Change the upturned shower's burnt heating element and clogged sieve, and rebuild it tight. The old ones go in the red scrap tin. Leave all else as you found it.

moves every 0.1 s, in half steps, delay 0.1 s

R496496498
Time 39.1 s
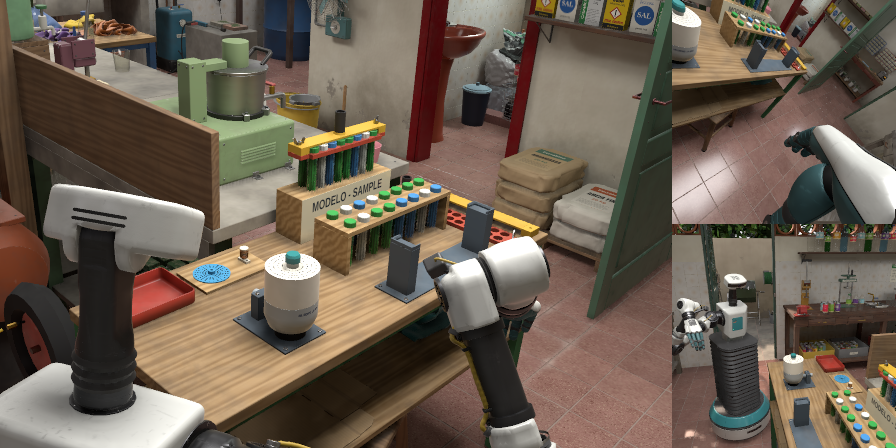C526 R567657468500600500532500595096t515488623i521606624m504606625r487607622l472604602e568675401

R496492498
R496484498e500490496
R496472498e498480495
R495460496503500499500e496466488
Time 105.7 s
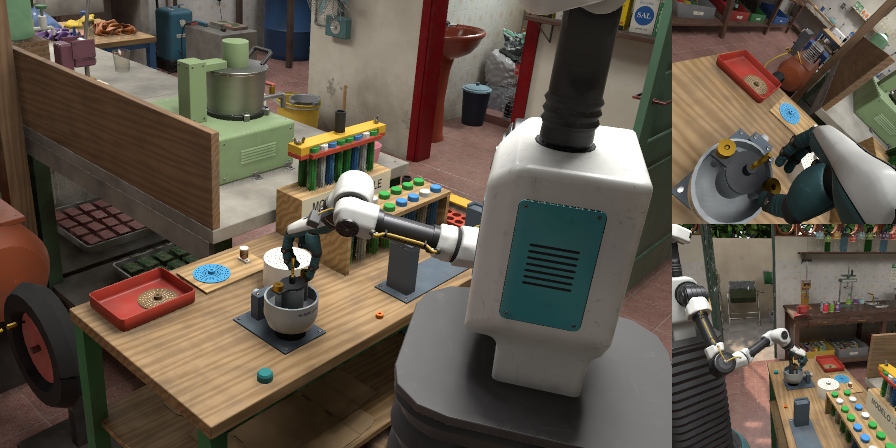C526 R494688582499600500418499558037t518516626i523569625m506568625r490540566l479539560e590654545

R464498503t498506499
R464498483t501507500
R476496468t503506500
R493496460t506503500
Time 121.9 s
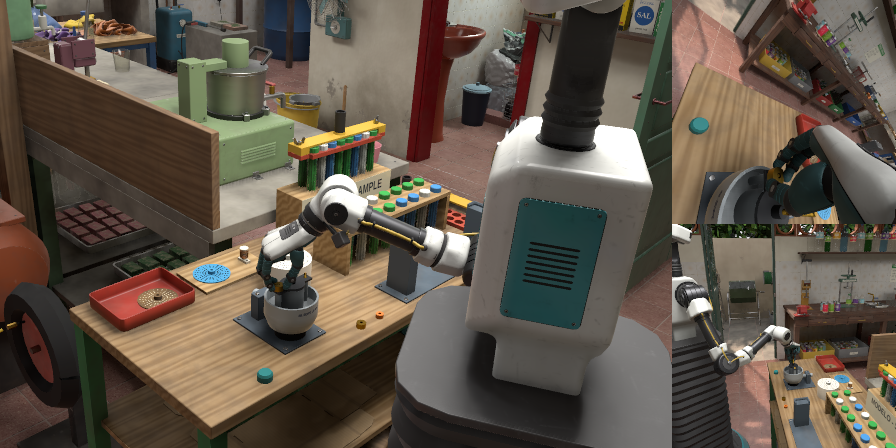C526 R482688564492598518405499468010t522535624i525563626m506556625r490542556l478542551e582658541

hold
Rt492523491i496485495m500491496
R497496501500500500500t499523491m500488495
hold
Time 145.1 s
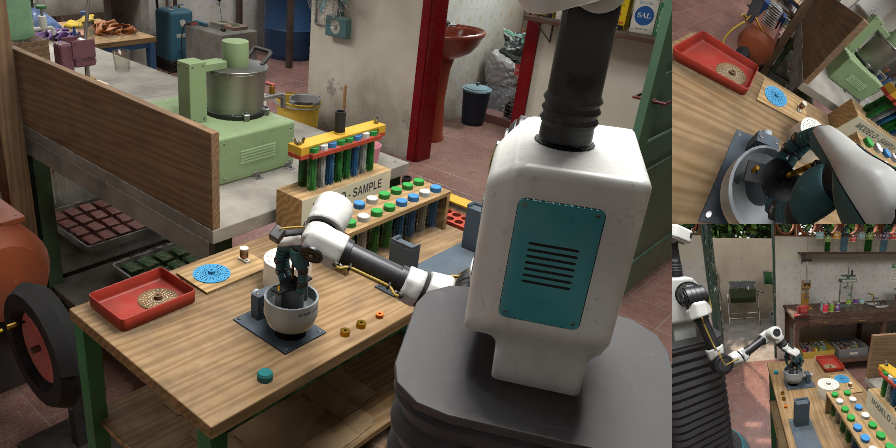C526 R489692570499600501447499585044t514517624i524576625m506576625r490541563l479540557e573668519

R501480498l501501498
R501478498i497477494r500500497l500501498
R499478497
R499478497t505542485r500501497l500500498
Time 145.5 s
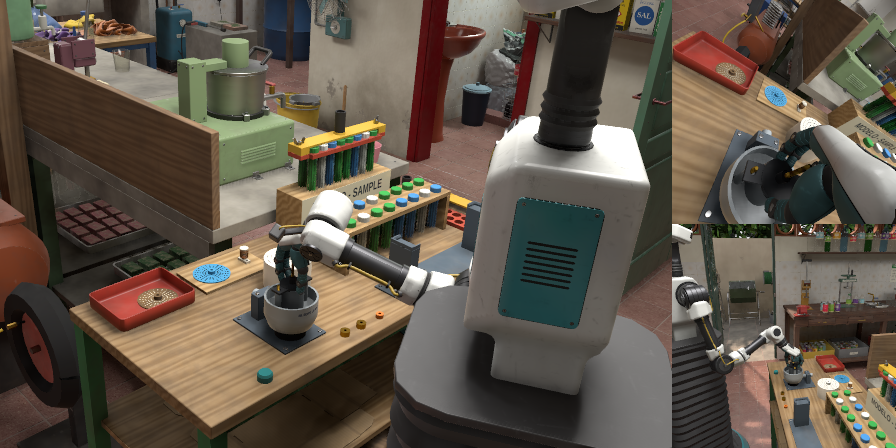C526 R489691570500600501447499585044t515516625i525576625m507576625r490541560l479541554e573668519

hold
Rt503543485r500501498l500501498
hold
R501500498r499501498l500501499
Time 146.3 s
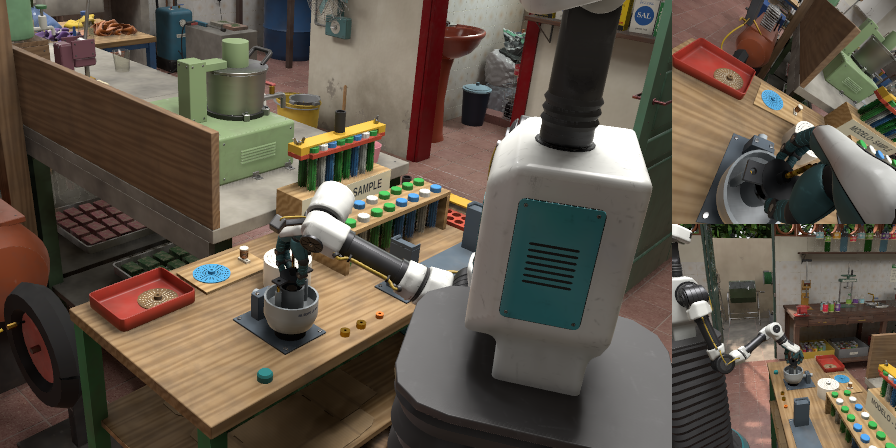C526 R489685570499600501447498585045t515516625i524576626m506575626r490542556l478542551e572668520

R507478566t501527494i498486497m500486496
R519510595t501525494i498487497m500487496
R535542608
R552562604t501524495i499488498
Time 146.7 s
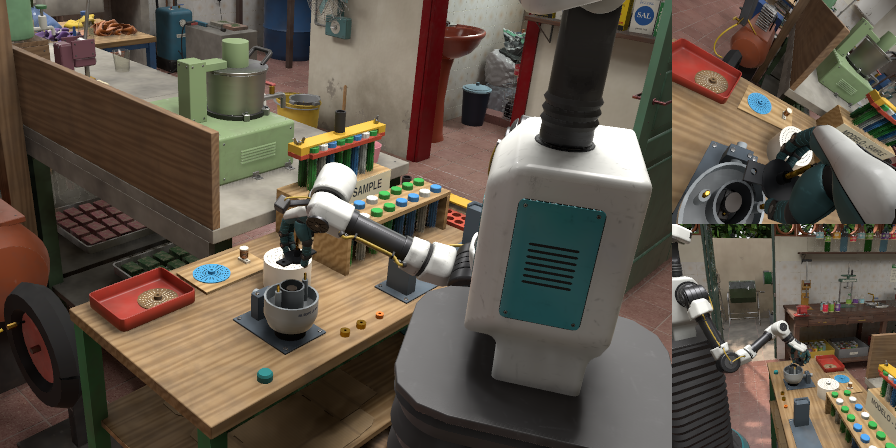C526 R491683584499600501447499585045t515516624i524576625m506575626r490543556l478542551e575662534

R566576586
R574588567m500488496
R574596552m500488497
R568606539t501523496i498489498
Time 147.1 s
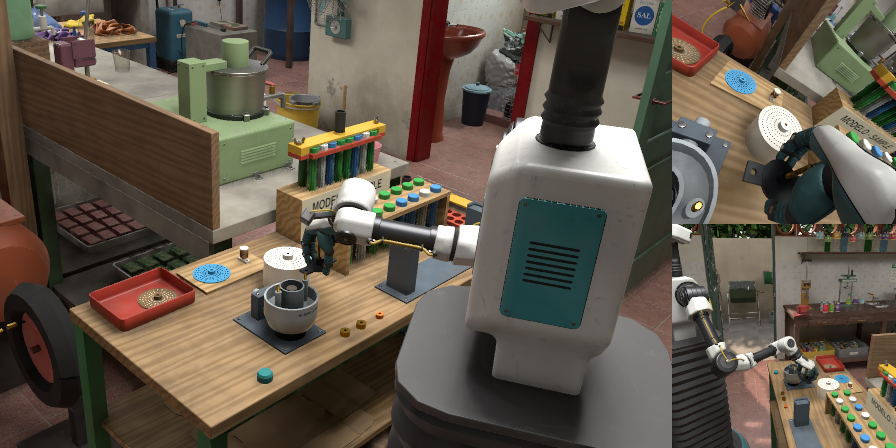C526 R505701602499600501447499585045t515515624i525575625m506575625r490543556l478542551e592653546

R552602526
R532586511
R510556502t501512498i499494499m500494498
R501528498t500500499i501500500m500500501
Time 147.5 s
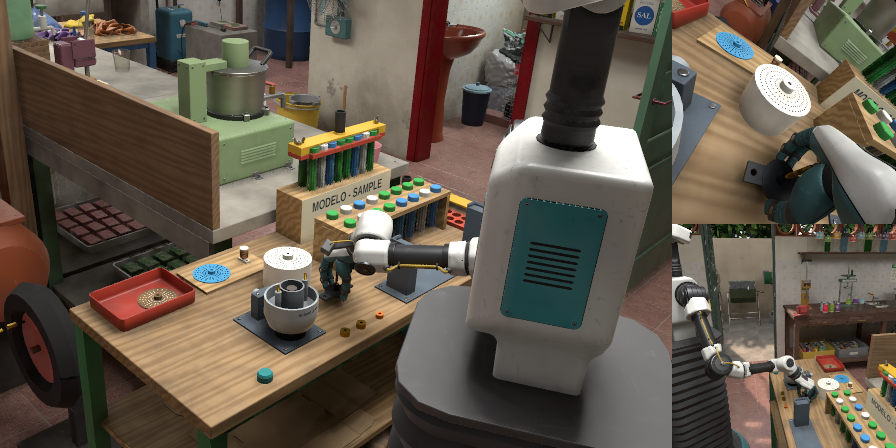C526 R513719606499600501447499585046t514515624i524575625m506575626r490543556l478542551e594655542

Rt500498500i500502500m500502500
Rt500497500i500504500m500504500
R501498498t500493500i499509500m500509499r500499502l500499501
Rt501495500i499507500r500500504l501497503
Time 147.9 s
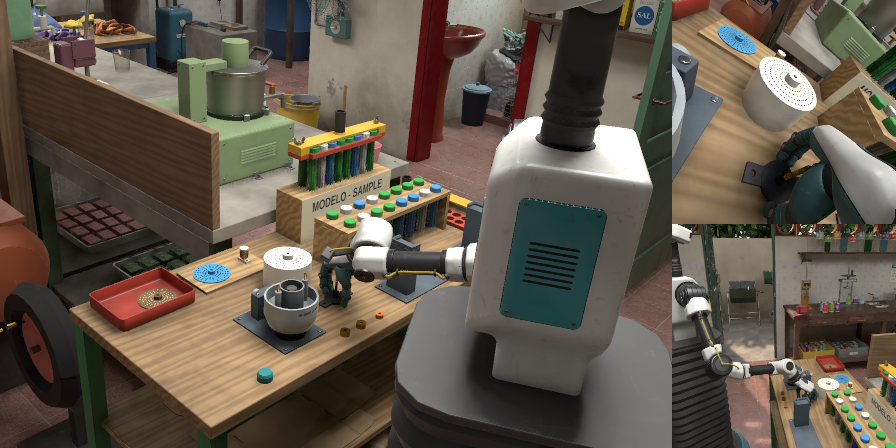C526 R512720606499600501447498585052t514512624i525579625m506579626r490543556l478542551e593656542

Rt501498500m500504500r500499504l500499504
R499492497r500497504l501499503
R499468497t500502500r500498504l500501504
R498438499i500499500r500498504
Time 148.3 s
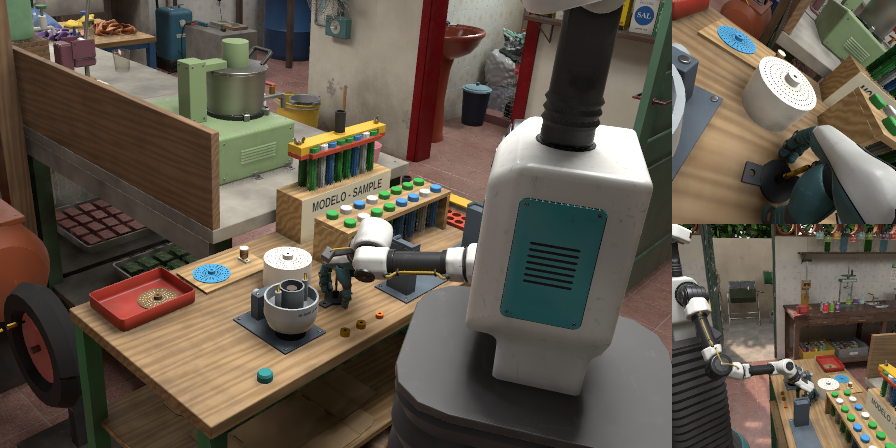C526 R512719606499600501447499585061t515508624i524584625m506584626r490540562l478540556e594656542

R498404499r500500502l500500503
R498384495r500500502
R486380477
R471390455r500500502l501500501
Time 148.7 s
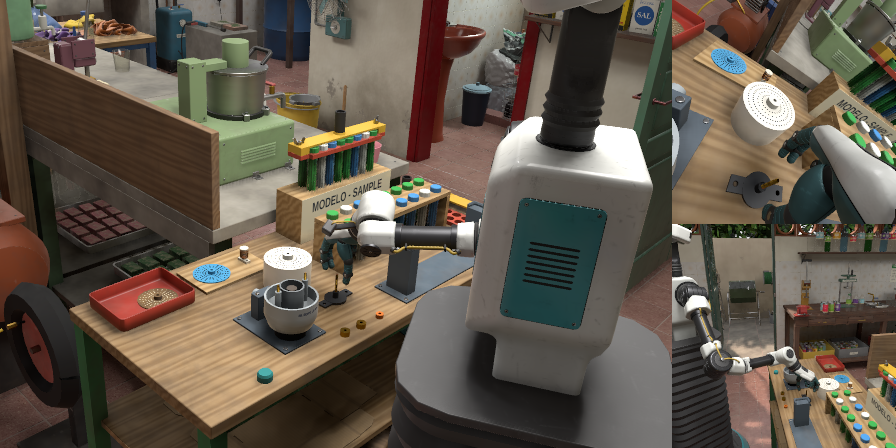C526 R512698605499600502447498585060t515509624i524584625m506584626r490540565l478540559e601645553

R455406431
R442420415l501499501
R435438401
R431456395
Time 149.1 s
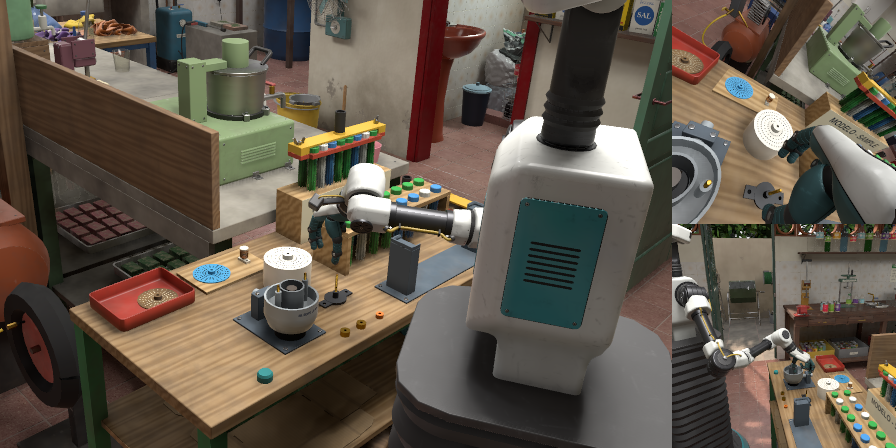C526 R504684592499600501447498585060t515509624i524584625m506584626r490540566l479539560e597647552

R432478398
R436500404
R454532429
R475556457
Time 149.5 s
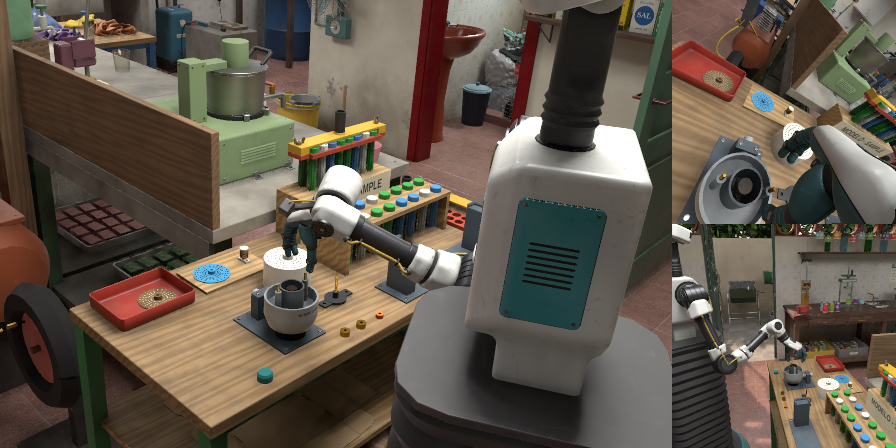C526 R490682572499600501447498585060t515509624i524584625m506584626r490540566l479539560e573666524

R492566484
R499560493t500506500i500495500m500495500
R501536498
R501516498t500505500i500495500m500495500
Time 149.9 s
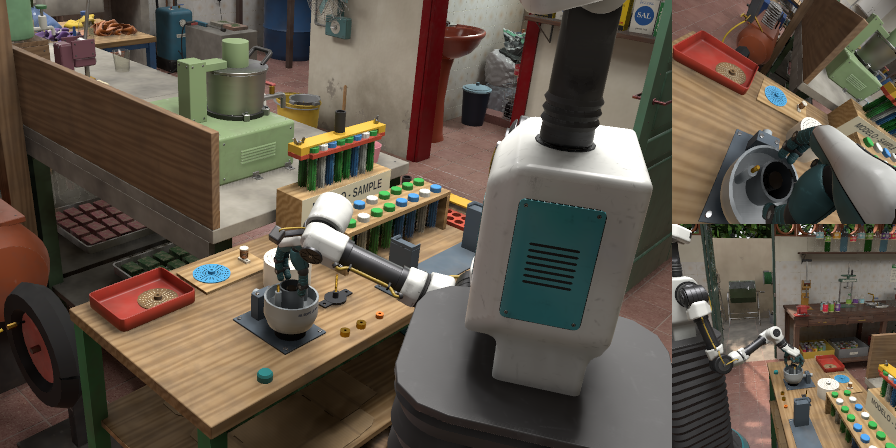C526 R489693570499600501447499585054t515512624i524581625m506582626r490540566l479539560e573668519

Rt500504500i500495500m500494500
R499498497t500504500i500495500m500494500
Rt500499500i499500500m500494500
Rt500503500i500499500m500498499
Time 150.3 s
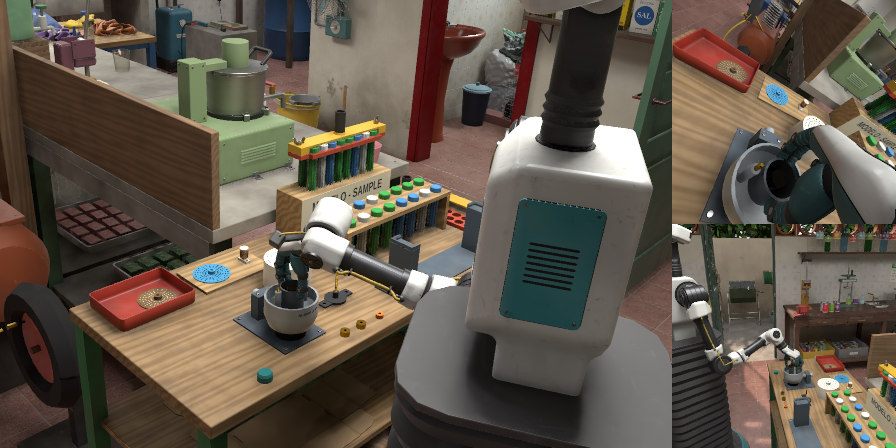C526 R489694570499600501447498585047t515514624i524577626m506576626r490540566l479539560e574668518

Rt501511499i500495499m500496498r500501498l500501498
R501486498t501518498i500492499m500493498r500500497l500500497
R501462498t501518497i499491499m500492498r500500497l501500497
R501428498t501519497i499490499m499491498r500500497l501500497
R501400498r500500497
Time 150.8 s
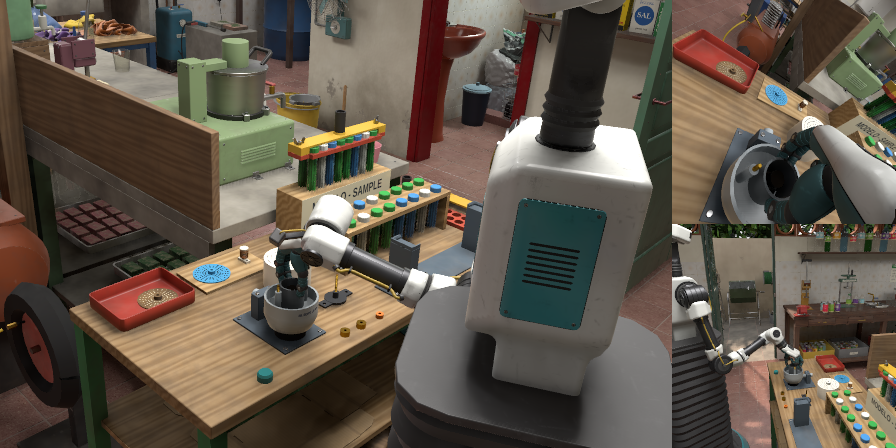C526 R489690570499600501447498585045t515516624i524577626m507576625r490540563l479539557e573668520

R510386506r500500497l500500498
R526392520t502518497i499490498m500491498r500500497l500500498
R548426535
R565472547r500501497l500501498
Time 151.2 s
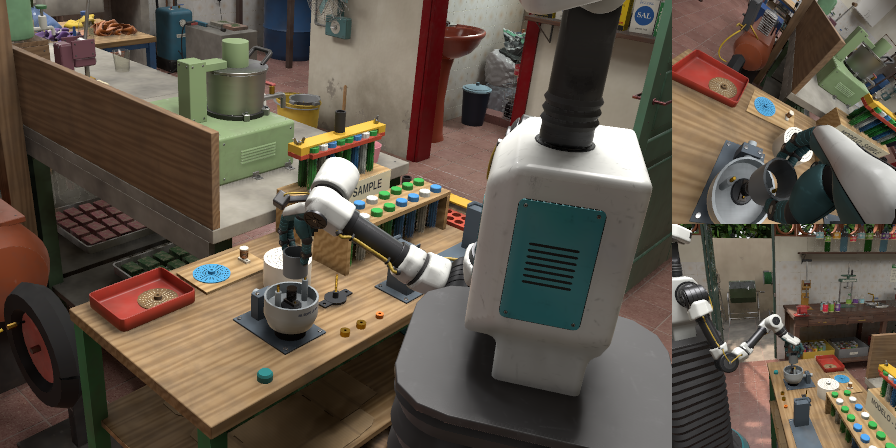C526 R491672571499600501447498585045t515516624i524576626m506575625r490540560l479539554e571665528

R573526550
R568568545
R553600533r500501499l500501499
R538614524
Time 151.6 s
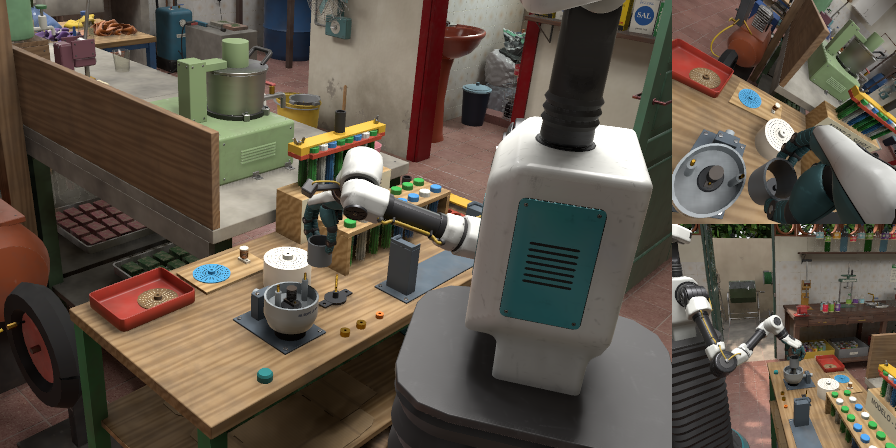C526 R505677582499600501447499585045t515516624i524576625m506575625r490540557l479540552e598649549

R524620514
R514622508r499501499l500501499
R507612503
R504588502
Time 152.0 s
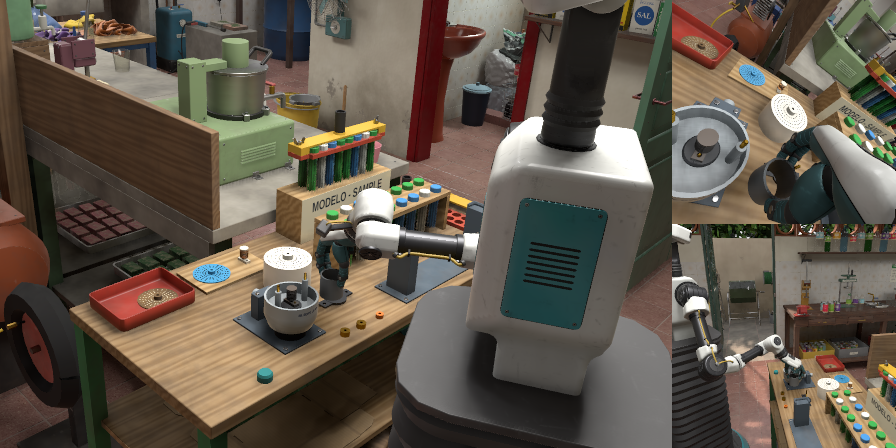C526 R510698585499600501447499585045t515516624i524576625m506575625r490541557l478541551e601654541

R500556500t501509499i499495499m500496499
R498526499t500501500i500499500m500499500r501500500l500499500
R499508497t500498500i500502500m500502500
Rt500496500i500504500m500504500
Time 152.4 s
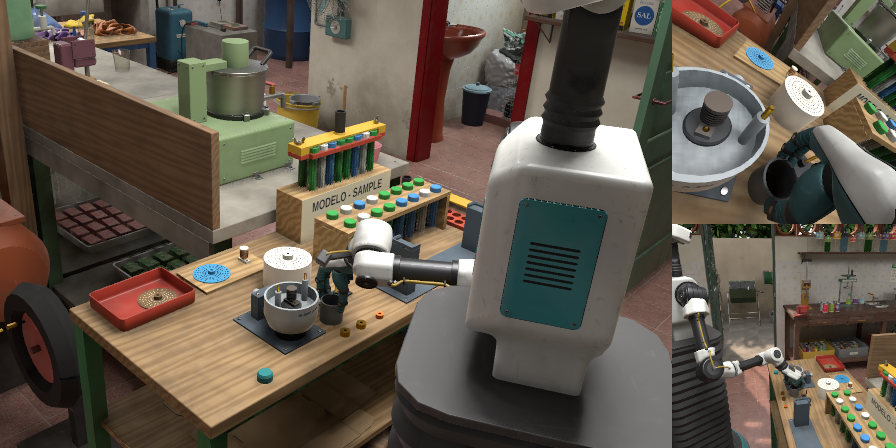C526 R510712585499600501447499585046t515515625i524576625m506575626r490542556l478542551e599660534

R501498498t500494500i500508500m500509500r500499502l501500501
Ri500506500r499499504l501499503
Rt500498500m500504500l501497504
R498492499r500499506l500499505
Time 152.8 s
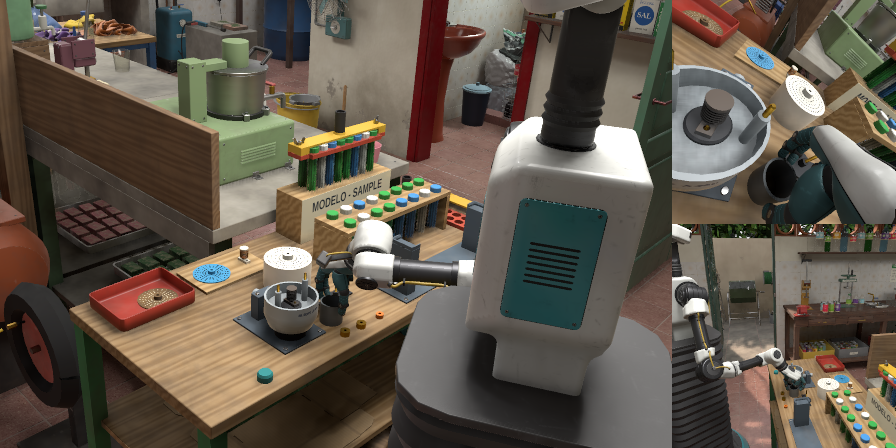C526 R510712585499600501447498585059t515509625i524584625m506583626r490541558l478541552e599660534

R498466499t500501500
R495434496t500507500i500494500m500494500r500500505l500500504
R485402489t500512500i500488500m500488500
R472386480t500511500i500488500m500488500
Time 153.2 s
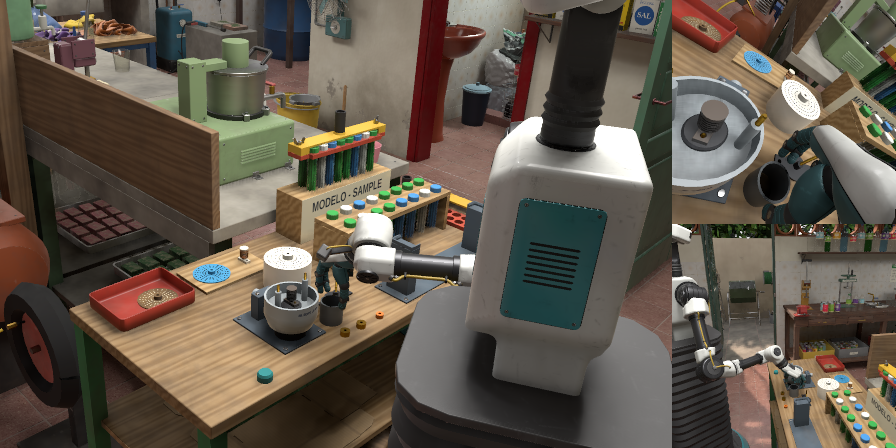C526 R510706585499600501447498585057t515511625i524583625m506583626r490540564l478539558e600658537

R448386463t500509500i500495500m500494500
R429404447t500503500i500496500m500496500
R412440435t500503500i500497500
R412476435t500507498i499495499m500495498r500500499
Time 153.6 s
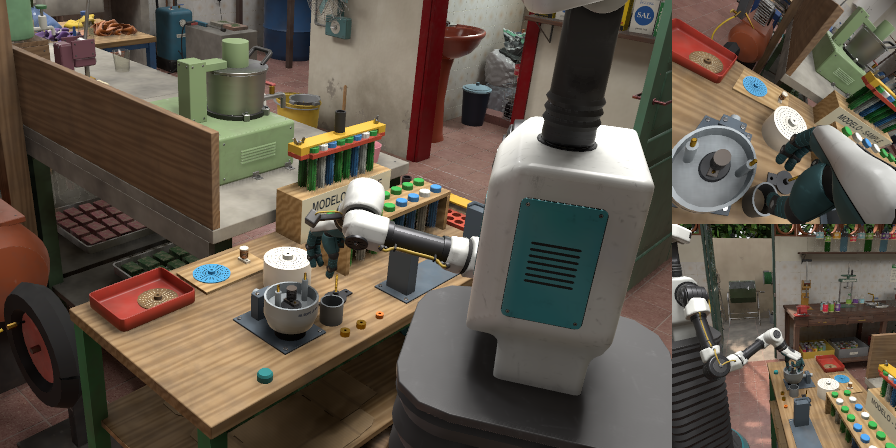C526 R500684578499600501447498585034t515522625i524571625m506571626r490540566l478539559e584663533

R435518449t500501500i500499500m500499500r500500501
R464546472r500500501
R490562492t500498501
R501560498t500505500i500495500m500495500
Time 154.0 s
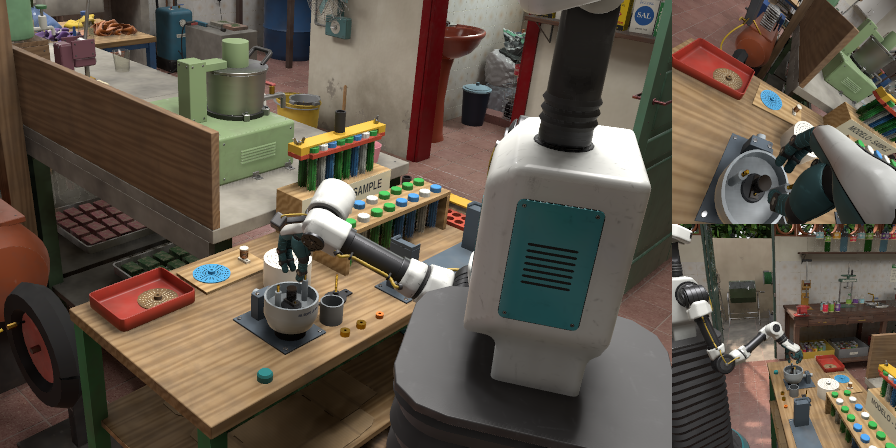C526 R488688570499600501447499585030t515524624i524569625m506569626r490540567l478539559e573668519

R503540499
R502518496t500506500i500495500m500494500r500500499
Rt500504500i500495500m500495500
R499498497t500504500i500495500m500495500
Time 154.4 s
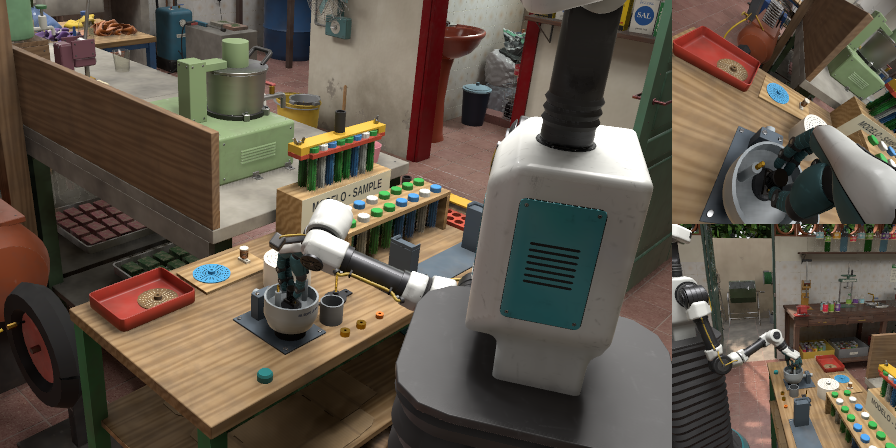C526 R489696570499600501447499585020t515529624i524564625m506564626r490540566l478539559e574669518

Rt500499500i500499500m500494500
Rt501507498i499496499m500497498
Rt502521493i498490497m500492496r500500498l501501498
Rt503527490i498487495m499490494r500500497
R499498497500498500500r500500497l501501497
